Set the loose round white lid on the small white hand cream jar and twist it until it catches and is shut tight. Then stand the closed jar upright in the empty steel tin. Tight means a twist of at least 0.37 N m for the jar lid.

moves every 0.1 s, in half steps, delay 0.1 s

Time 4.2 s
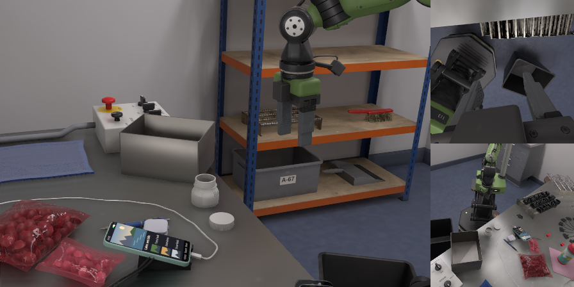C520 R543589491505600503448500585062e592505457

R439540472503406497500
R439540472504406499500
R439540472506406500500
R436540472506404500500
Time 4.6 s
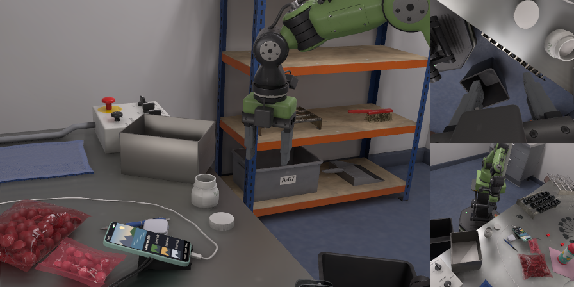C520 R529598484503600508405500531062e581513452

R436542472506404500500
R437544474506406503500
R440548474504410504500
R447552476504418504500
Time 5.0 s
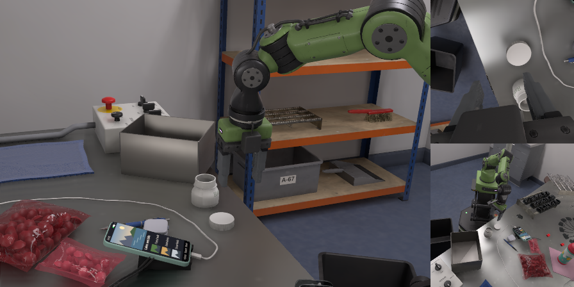C520 R515608478495599512408500462062e572523447

R462550483503440503500
R478542491501466501500
R492522497500486503500
R500506500500496503500
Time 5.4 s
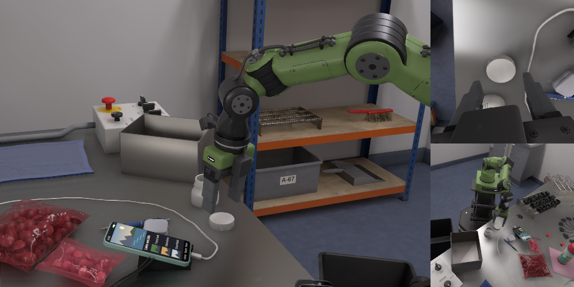C520 R507619475490599511429500430062e566533446

hold
hold
hold
hold
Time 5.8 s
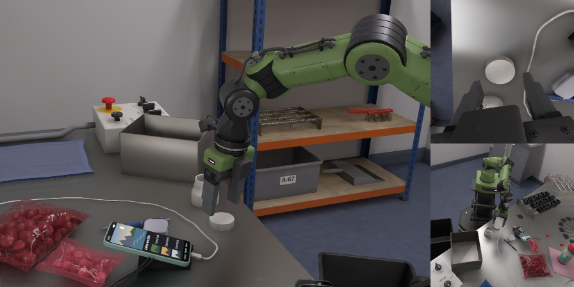C520 R507619475489599511429500429062e566533445

R504496502
R504494502
hold
hold
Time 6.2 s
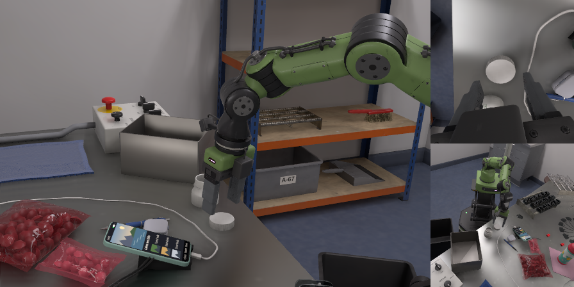C520 R508618475489599511429500430062e566532445

hold
R504520502499500499500
R507542502
R504548502
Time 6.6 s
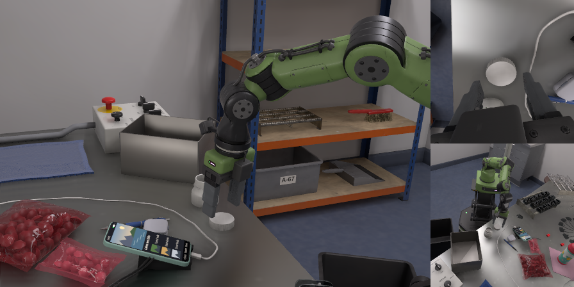C520 R508622475490599510429500430062e565533446

R503536500
R503518500
hold
hold
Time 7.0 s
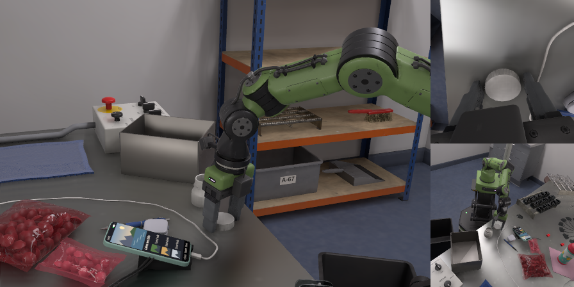C520 R508628475490599510429500430062e563538446

R501496501500500500460
R501496501500500500460
R503498500500500500460
hold
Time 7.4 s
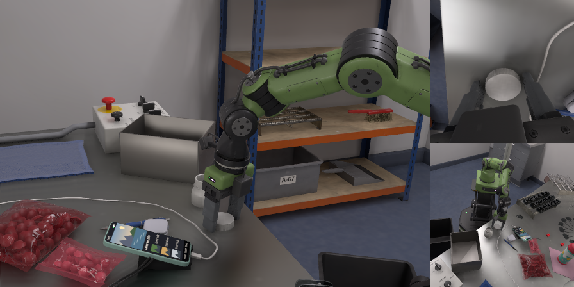C520 R508628475490599510429500430054e563538446

R503496500500500500460
R501496501500500500490
R500498500500500500490
R503498500500500500490
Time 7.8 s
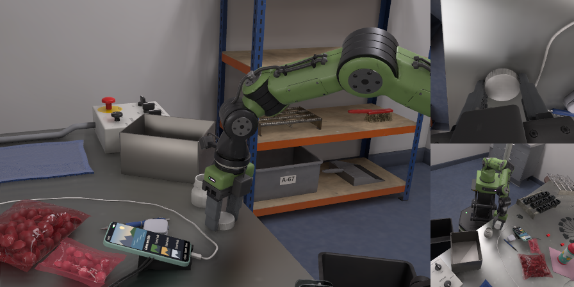C520 R508628475490599510429500430049e563538446

hold
hold
hold
hold
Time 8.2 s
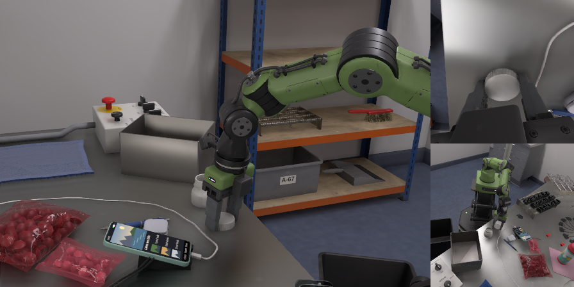C520 R508628475490599511429500430049e563538446

hold
R500472508
R497444520
R496426531
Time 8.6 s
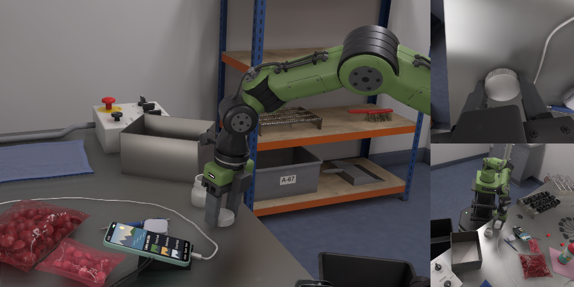C520 R508623477490599511429501430049e565536447

R496424539
R491434552
R488452563
R489474562
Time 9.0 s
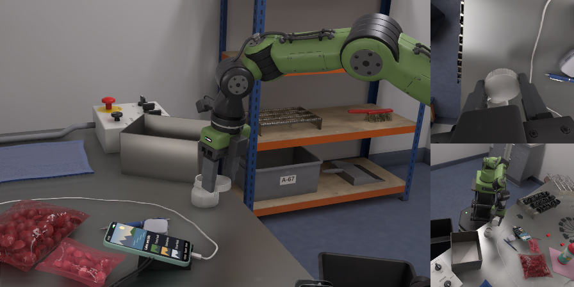C520 R506610485490599511429501430049e567533455

R493488548
R496494525
R500498508
hold
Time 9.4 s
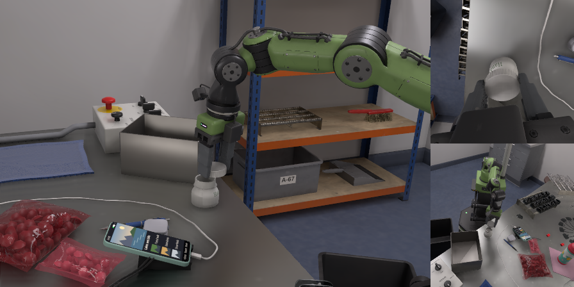C520 R504608494490599510429500430049e568539466

R503498500
R503498500
R496504507505500506500
R488508514511500512500
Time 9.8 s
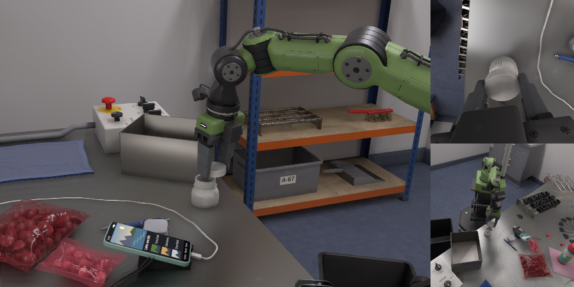C520 R503608494490599511429500430049e567540466

R487512515512500513500
R490514512512500513500
R495514510508500509500
R497510506
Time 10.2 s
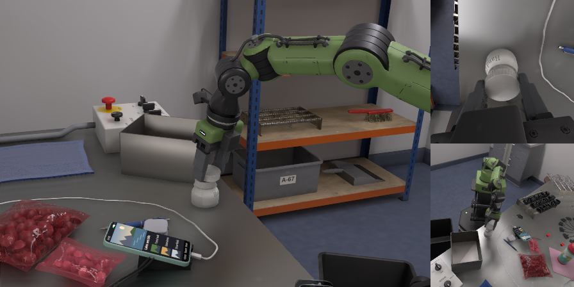C520 R501612497481596519429500430049e566538460

R496506507
R494502511
R497504506493498493500
R500504503486498485500
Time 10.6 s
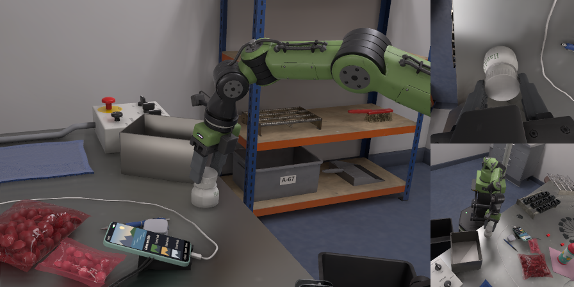C520 R499613498481596519429500429049e565540461

R500504503486500488500
R504506504489502491500
R506506500
R504504499
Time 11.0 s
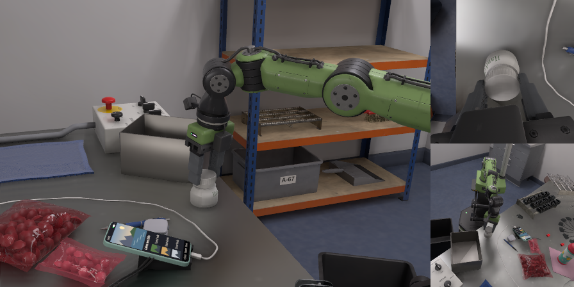C520 R499615499490599510429500429049e565555472

R504500499
hold
hold
hold
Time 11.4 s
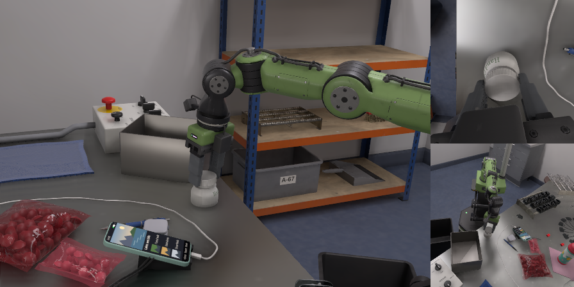C520 R499615499490599511429500429049e565556472

hold
R514500476
R527500453
R539502436
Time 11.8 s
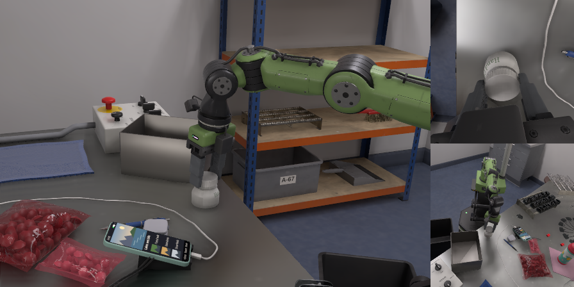C520 R500615496490599511429500429049e565553471

R539502436
R537502438499500499500
R534502443499502499500
R527508461499514499500
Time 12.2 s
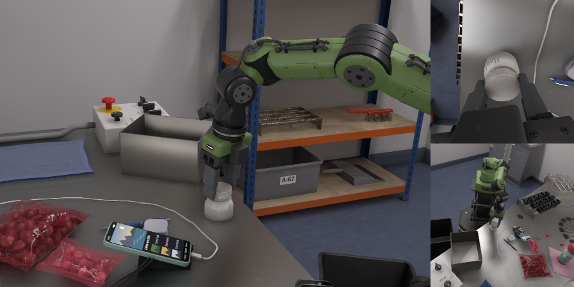C520 R508615483489599510429500430049e565537454

R516514482499532499500
R509518495499560499500
R506520497499586499500
R506520497499600499500
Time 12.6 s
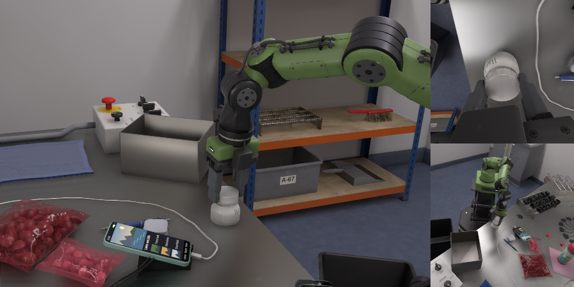C520 R510615479493599514410500456049e565534447

R506522497497606500500
R506522497497608500500
R504522496499606499500
R504522496499606499500
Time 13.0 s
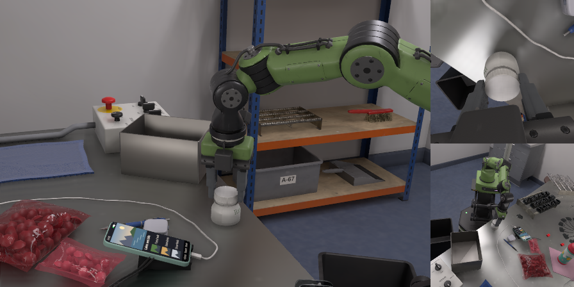C520 R511616479504599514405499532049e565536451

R504522496497608500500
R504522496497608500500
R503520494497608500500
R503520494500608500500
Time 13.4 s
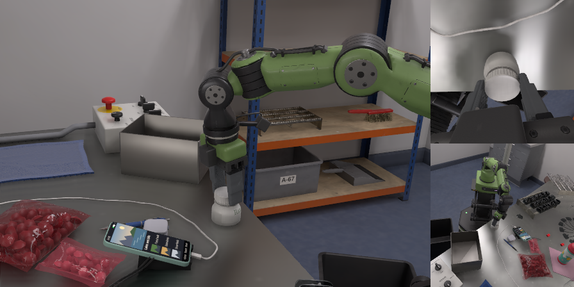C520 R511616479512599507456500590049e564541457

R503520494500606500500
R503520494497606500500
R503520494497608500500
R502520493499608499500
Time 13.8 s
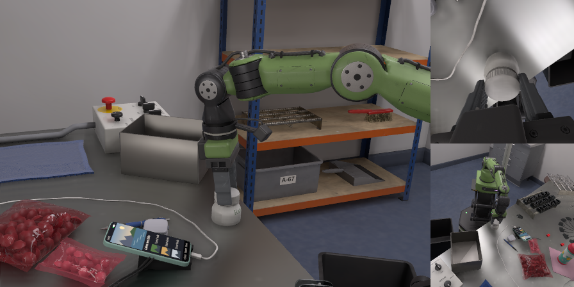C520 R511616479513599496532500595049e564545461

R502520493499608499500
R500520494497608500500
R500520494497608500500
R500520494497608500500
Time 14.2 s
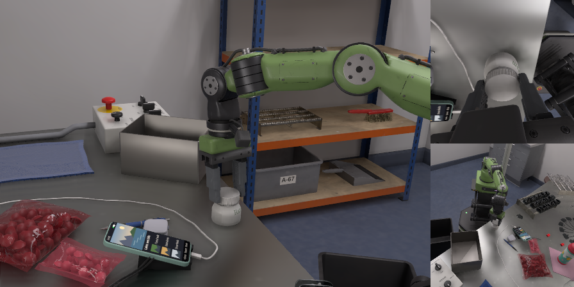C520 R511616479506599488590500544049e565545464

R500520494497606500500
R500520494497598500500
R500520494497584500500
R500520494497552500500
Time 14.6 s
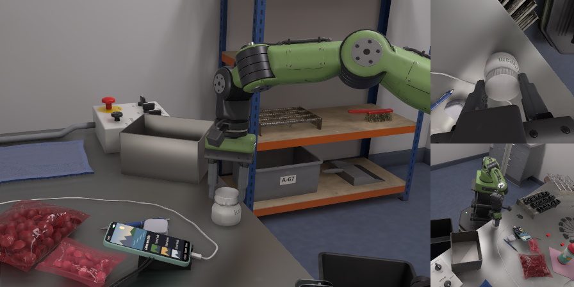C520 R511616478495599488594501466049e568541470

hold
hold
hold
R503512497497500500513
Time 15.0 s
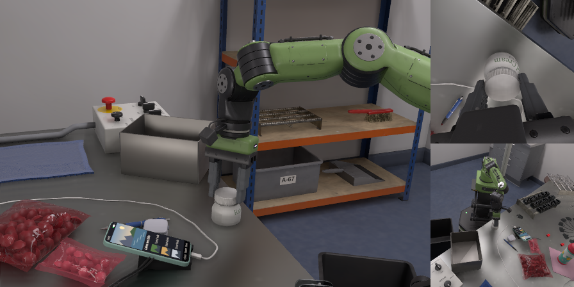C520 R511616478494599488591501458049e569541470

R503506500
R504500502
R506496503500498500500
R506496503501478499500
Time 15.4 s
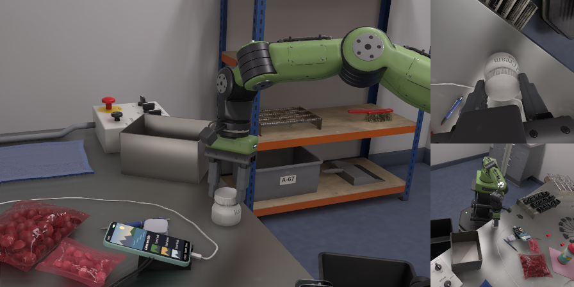C520 R511616479494599488591500459053e569541470

R503494503504454499500
R501494501508426500500
R503492500511404500500
R503486500511394500500
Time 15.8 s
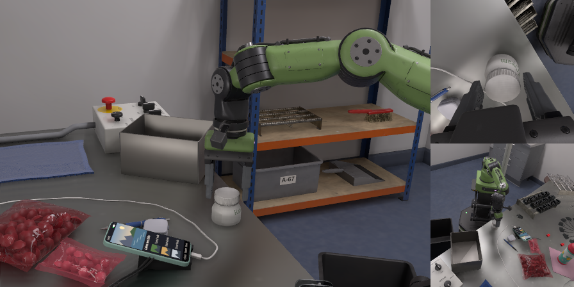C520 R511616479500600493600500509062e567539465

R503482500508394503500
R503480500507396504500
R503482500505404506500
R503488500504440504500
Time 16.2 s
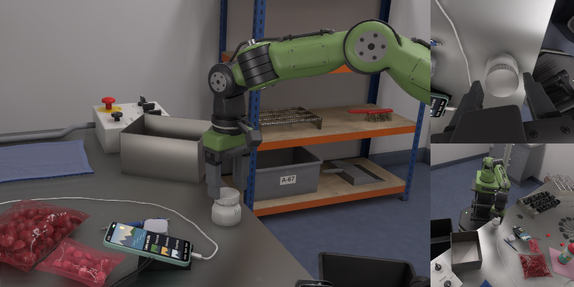C520 R511613479501600499571500570062e568535462

hold
R501496501500498500500
hold
R503498500
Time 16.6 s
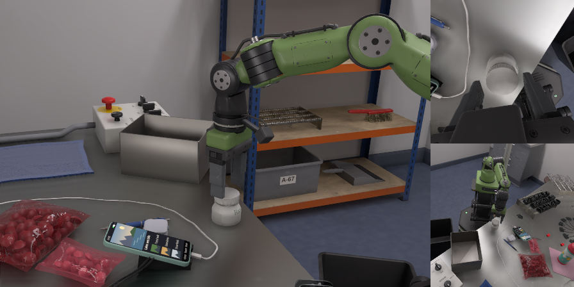C520 R511612479500600500557500582062e569532462

R503498500500494500466
R503498500500458500500
R503498500500420500500
R503498500499402501500
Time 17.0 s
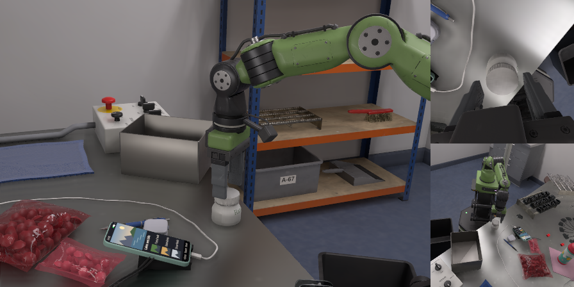C520 R511612479500600500530500595062e570532461

R503498500499396501500
R501498501500396500500
R501498501500396500500
R503498500500396500500
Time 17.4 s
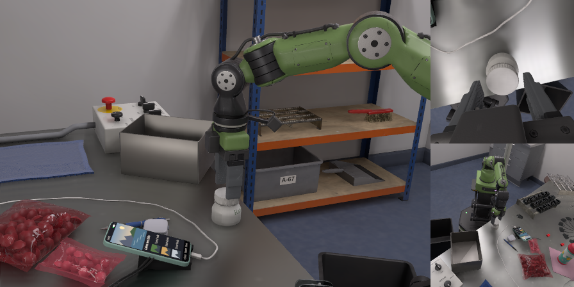C520 R511612479500600500463500593062e570531461

R503498500500396500500
R503498500500398500500
R501498501500398500500
R501498501499396501500
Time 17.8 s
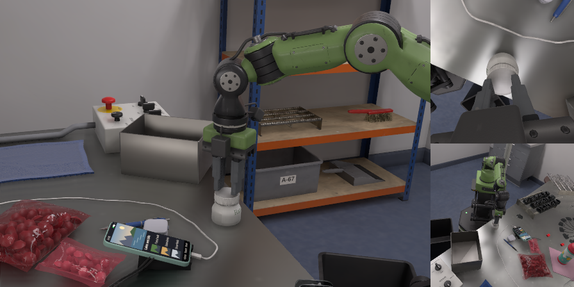C520 R511612479501600500409500541028e569532460

R503498500499396501500
R503498500500398500500
R503498500500400500500
R503498500500412500500
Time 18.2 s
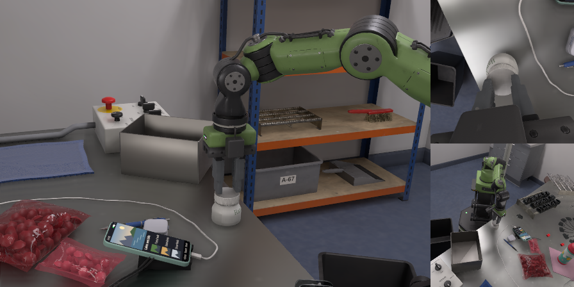C520 R511612479500600500406500465028e568534460

R501498501499432501500
R501498501499462501500
R503498500500486500500
hold
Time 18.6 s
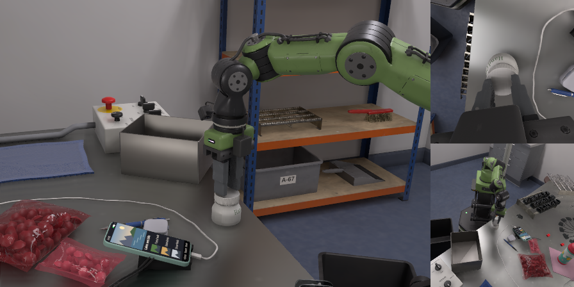C520 R511612479500600500429500430028e567537461

R503498500
hold
R503508500
R503518500500504500500
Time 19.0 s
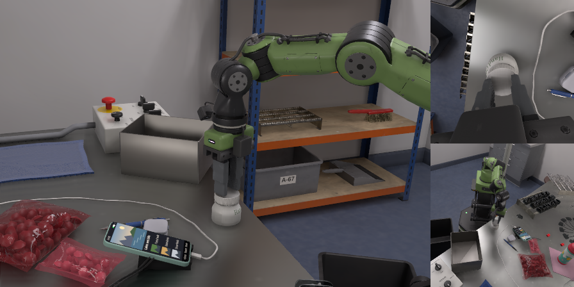C520 R511612479500600500429500430028e567537461

R503522500500506500500
R504530502500512500500
R503536500499530499500
R503540500499548499500
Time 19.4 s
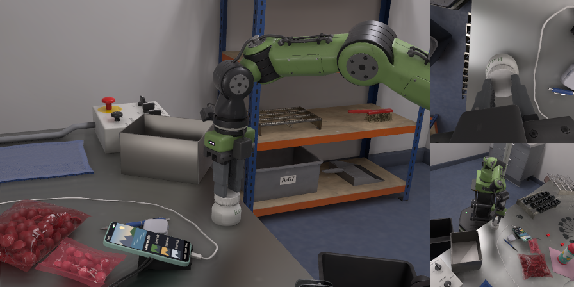C520 R511613479499600501424500435028e567537460

R503540500499558499500
R503540500497562497500
R503540500497564497500
R503540497499558499500
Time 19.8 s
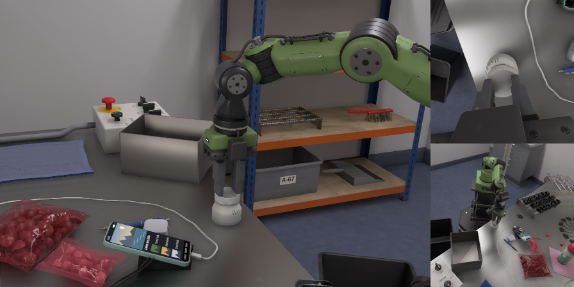C520 R511613479499600500404499471028e567536460

R503540497499536499500
hold
R500540497499506499500
hold
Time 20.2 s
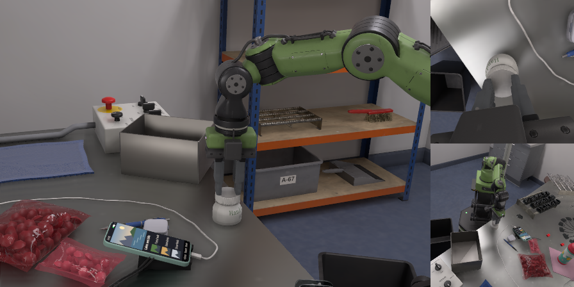C520 R511613479499600501400499491028e568535460

hold
R500542497499516499500
R500542497499532499500
R500542497499538499500
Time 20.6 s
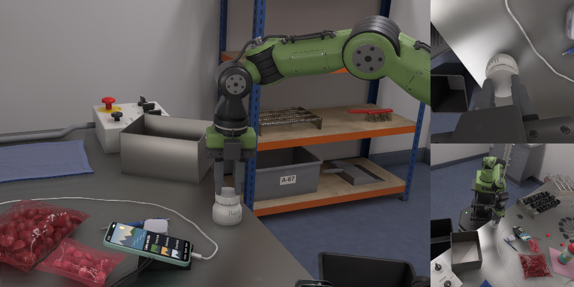C520 R511613479499600501400499498028e568535460

R500542497499538499500
R500544497499538499500
R500544497499540499500
R501544499499540499500
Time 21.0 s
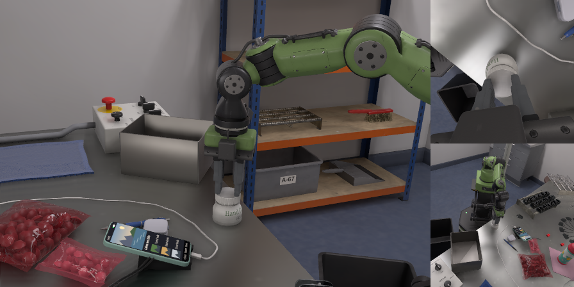C520 R511613479499600501404499527028e568534460

R500544500499538499500
R500544500499538499500
R500544500499538499500
R501544499499538499500
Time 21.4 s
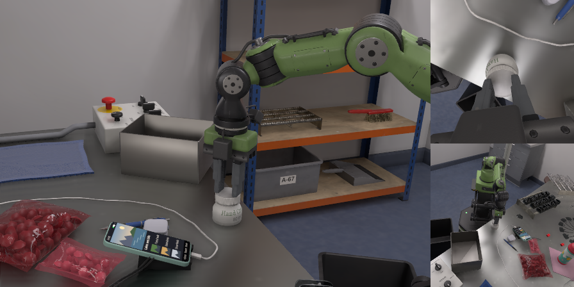C520 R511613479499600500412499548028e568533460

R501544499499538499500
R501544499499540499500
R501544499499540499500
R501544499499538499500
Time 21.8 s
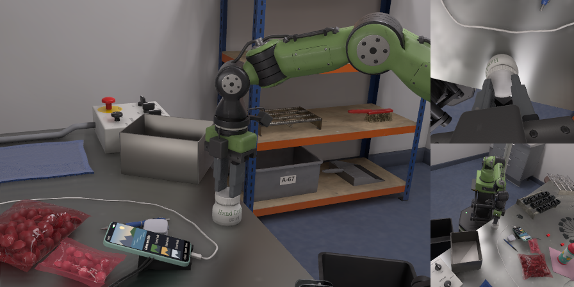C520 R511613479499600500430499572028e569533460

R501544499499538499500
R501544499499538499500
R501544499499538499500
R500544497499538499500
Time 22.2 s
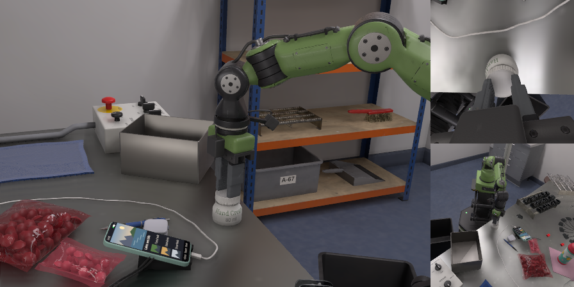C520 R511613479499600500448499585028e569532460

R500544497499538499500
R501544499499538499500
R501544499499538499500
R501544499499540499500
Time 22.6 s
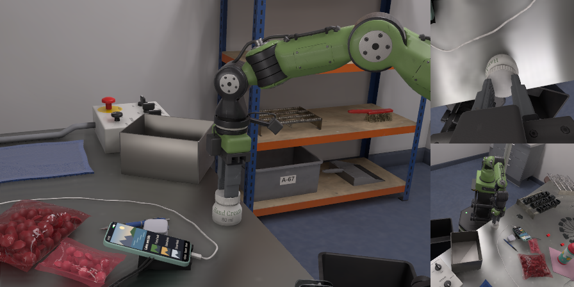C520 R511613479499600500472499596028e569532461

R501544499499540499500
R501544499499538499500
R501544499499538499500
R501544499500538497500
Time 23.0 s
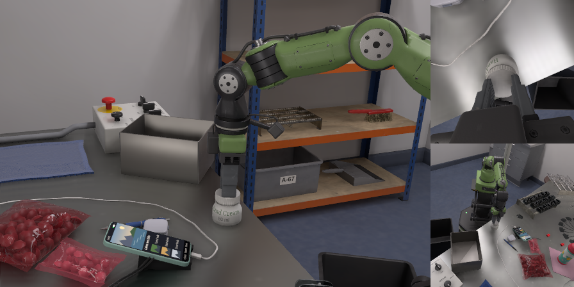C520 R511613479499600500498500600028e569532461

R501544499497538497500
R500544497499538499500
R501544499499538499500
R501544499499538499500
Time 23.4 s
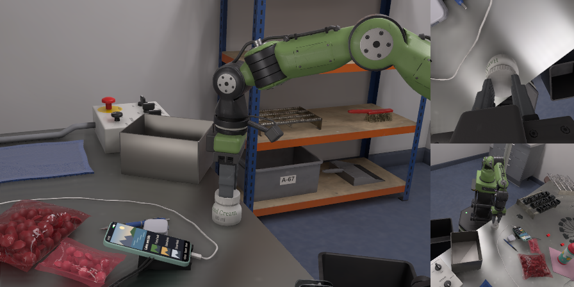C520 R511613479499600501527500596028e569532461

R501544499499538499500
R501544499499538499500
R501544499497538497500
R501544499497538497500
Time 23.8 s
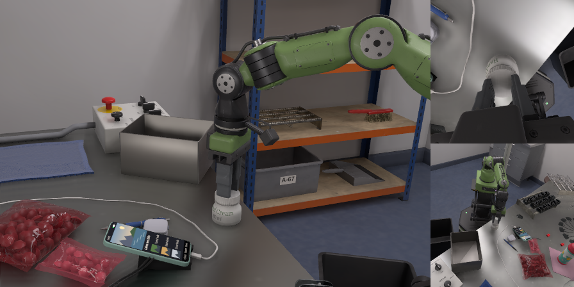C520 R511613479499600501549500587028e569533462

R501544499499538499500
R503544497499538499500
R503544497499536499500
R503544497497524497500
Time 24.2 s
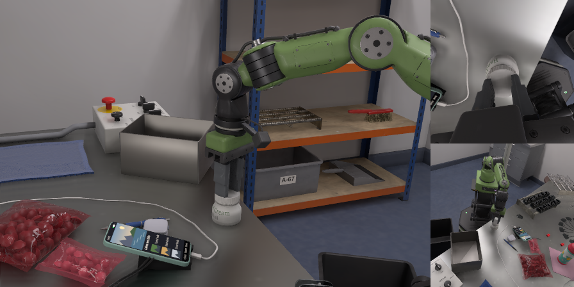C520 R511613479499600501572500570028e569533462

hold
hold
R501520499499502499538
R503502500500500500500
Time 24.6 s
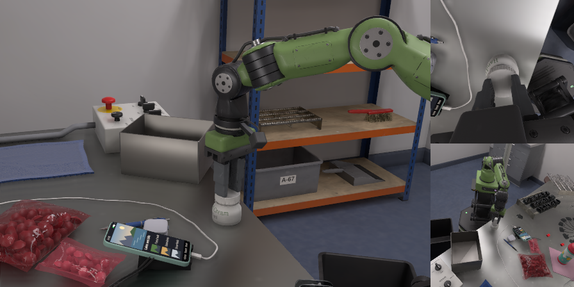C520 R511613479499600500574500568028e569533462

R501494501510490510500
R497488503519480520500e527452497
R497488503526474528500e534444498
R497488503527470532500
